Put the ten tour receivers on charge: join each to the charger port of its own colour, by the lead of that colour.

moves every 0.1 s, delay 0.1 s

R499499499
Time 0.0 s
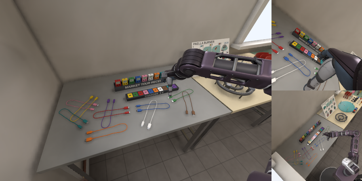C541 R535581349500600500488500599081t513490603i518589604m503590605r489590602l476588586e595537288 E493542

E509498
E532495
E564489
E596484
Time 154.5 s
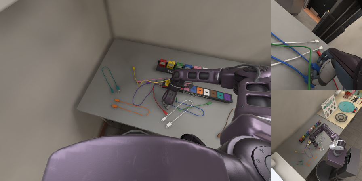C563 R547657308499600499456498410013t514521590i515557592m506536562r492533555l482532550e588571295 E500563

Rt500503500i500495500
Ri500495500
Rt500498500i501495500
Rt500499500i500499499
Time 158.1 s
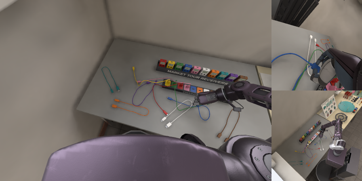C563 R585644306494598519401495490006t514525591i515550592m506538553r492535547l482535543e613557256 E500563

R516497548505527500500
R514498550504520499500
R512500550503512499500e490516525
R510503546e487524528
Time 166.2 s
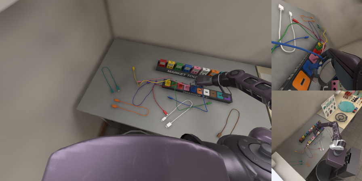C563 R589646332498598521404493525005t514526591i516550592m506538553r492536547l482536543e608568265 E500563

R498502498500504499500
R497502499500504499500
R497502501500501500500
R498502502500498500500
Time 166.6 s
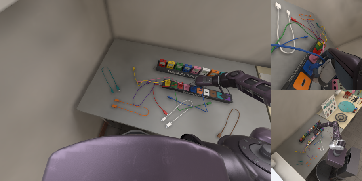C563 R589646332499598521405493530005t514526591i516550593m506538553r492536547l482536543e609567264 E500563

R499502502
R500502501
R500503500
hold
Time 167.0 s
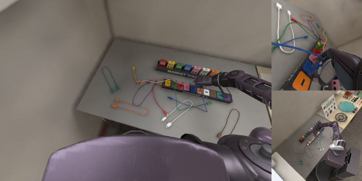C563 R589646332499598521404493528005t514526591i516550593m506538553r492536547l482536543e609568265 E500563

R499504499
hold
hold
Rt504524485i505477482
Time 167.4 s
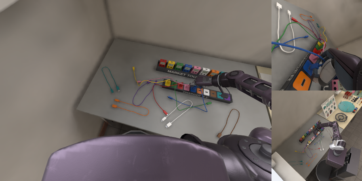C563 R589646332499598521404493528005t514526591i516550593m506538553r492536547l482536543e609568265 E500563

R499503499t504527482i505475479
Rt505527481i506474478
R498503499
R498503498
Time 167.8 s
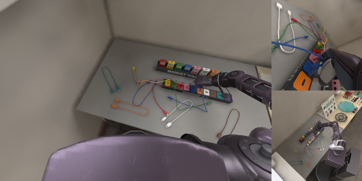C563 R589646332499598521404493528005t514526591i515550593m506538553r492536547l482536543e609568265 E500563

R497504498
R498505499499501500500
R499505500499502500500
R499506499499501500500
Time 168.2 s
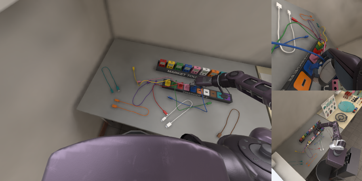C563 R589646332499598521405493529005t514526590i515551593m506538553r492536547l482536543e609568265 E500563

R498507498499498500500
R498507499499496500500
R498507500499495500500
R498507500500498499500
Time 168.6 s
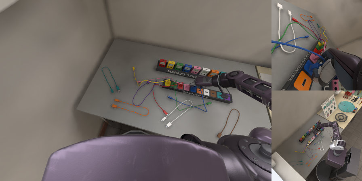C563 R589647332498598520404493527005t514526590i515551593m506538553r492536547l482536543e609568265 E500563

R497507498500501499500
R497507499499504500500
R498507500499504500500
R498506500499501500500
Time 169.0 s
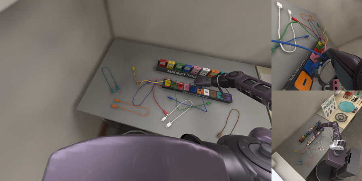C563 R589647332499598521405493529005t514527590i515551593m506538553r492536547l482536543e608568265 E500563

R498506499499498499500
hold
R497506499499498500500
hold
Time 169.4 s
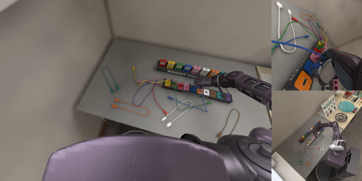C563 R589647332499598521404493528005t514527590i515551593m506538553r492536547l482536543e608568265 E500563

hold
R498505499
R498503499
R498502500
hold
R498501500
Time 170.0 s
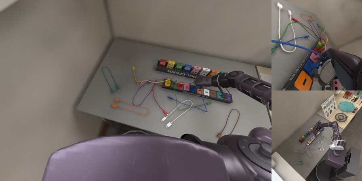C563 R589647332499598520404493528005t514527590i515551593m506538553r492536547l482536543e608568265 E500563

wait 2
R499501499500500501500t504525484i506475481r500500501l500499501
R499501499501500502500t502515492i503485490m500499504r500500503
R499501499501500504500t500501499i500499497m500500505r500498506l501497504
R500502499501500506500t500496501i499505499m500498507r500498507l501498506
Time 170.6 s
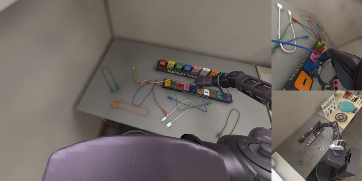C563 R589647332497598521404492528005t514526590i515551593m506537554r492536548l481535543e608569265 E500563

R500502499502500508500t500496500i499506499m500500506
R500501500503500509500t500496501i499505500m500500502r500499503l500500503
R500499500503500509500m500501502
R500499500502500507500t501500500r500500501l500500501
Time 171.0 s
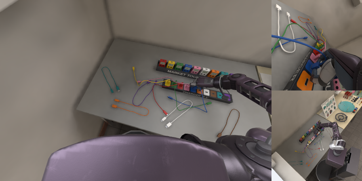C563 R589648331488596523406481527011t514523591i514556591m506536561r492534555l482533549e607571265 E500563

R499498500501500505500t500501499i500499500
R499498499501500503500e499507499
R499496499500500500500e501503497
R499495499497499497500e501499498
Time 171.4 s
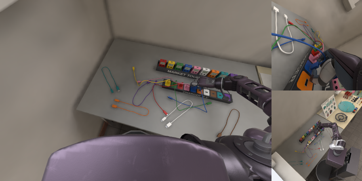C563 R589647332480595525407474527011t514523590i514556591m506537562r492534556l482533550e606574265 E500563

R499492499485497496500
R499491499475495495500
R499492500477496492500
R498493501488499490500
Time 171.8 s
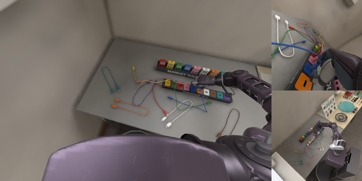C563 R589645331484598508405482527011t514523590i514556591m506537562r492534556l482533550e605573269 E500563

R497496500496500492500
hold
R499499499
hold
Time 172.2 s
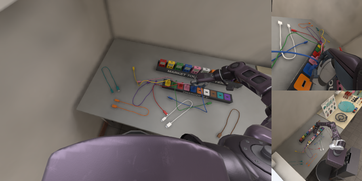C563 R589643331494600496404495528011t514523590i514556591m506537562r492534556l482533550e605570271 E500563

hold
hold
R498499499t500504500i500495500
R498499498
hold
